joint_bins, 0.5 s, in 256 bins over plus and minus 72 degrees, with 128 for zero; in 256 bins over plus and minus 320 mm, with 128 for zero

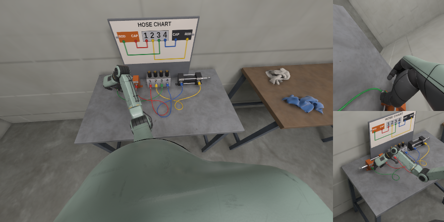R joints -3 40 75 31 -80 -70, 805 141 115, 37 -4 -93, 33 94 9, 26, tips 19 25 148, 20 88 150, 8 52 89, -14 48 80. Torso joints 645. Base. Head -20 57. Camera 96 -24 751, 51 -19 -84, -35 -94 0

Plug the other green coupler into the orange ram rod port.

132 109 174 131 114 159 58 128 128 128 128 128 128 128 128 128 128 128 128 128 128 128 128 128 128
